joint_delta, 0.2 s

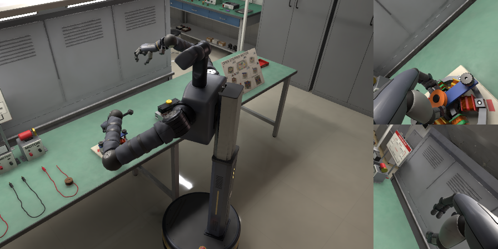R joints 89 63 -49 129 65 -83 44, 499 -222 1241, 43 1 -90, 87 26 42, 34, tips 15 23 124, 24 71 125, 6 72 125, -10 40 66, -22 39 60. L joints 57 38 -69 108 41 -68 41, 547 89 894, 1 0 -100, -90 43 -1, 32, tips 16 -23 124, 23 -70 125, 5 -70 125, -10 -43 56, -22 -41 51. Torso joints 703. Base. Camera -389 1216 1997, 31 -75 -59, -92 -39 1

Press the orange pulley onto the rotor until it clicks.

R500500500501500500500501t500500500i500500500m500500500r500500500l500500500 L503500501501506494499488t500500500i500500500m500500500r500500500l501500501 B500500500
